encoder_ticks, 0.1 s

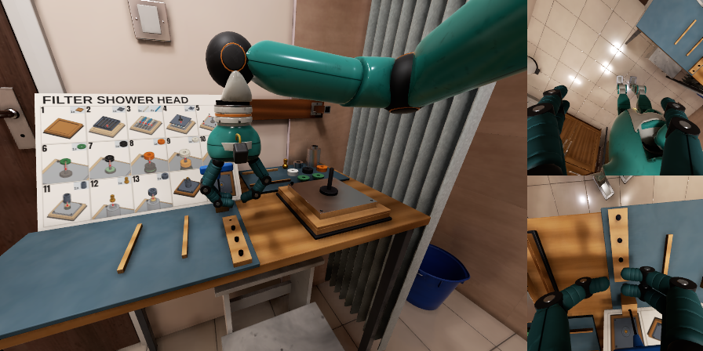R joints 47 68 -35 118 76 -96 -3, 400 -288 69, 1 2 -100, 56 83 2, 14, tips 0 -16 129, 12 15 131, -12 15 130. L joints 123 76 -68 115 -54 104 -17, 342 184 389, 0 0 -100, 0 -100 0, 126, tips 0 75 145, 12 -74 147, -12 -74 147. Torso joints 466. Base. Head -52 22. Camera 165 -73 252, 58 -73 -37, -78 -62 0
2584,2826,1654,3389,2911,961,2009,14,0,-16,129,12,15,131,-12,15,130,3446,2908,1279,3355,1435,3232,1853,126,0,75,145,12,-74,147,-12,-74,147,466,0,0,2048,1461,2298

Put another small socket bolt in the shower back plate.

2576,2797,1626,3379,2872,978,2001,14,0,-16,129,12,15,131,-12,14,130,3446,2908,1279,3355,1435,3232,1853,126,0,75,145,12,-74,147,-12,-74,147,466,0,0,2048,1462,2297
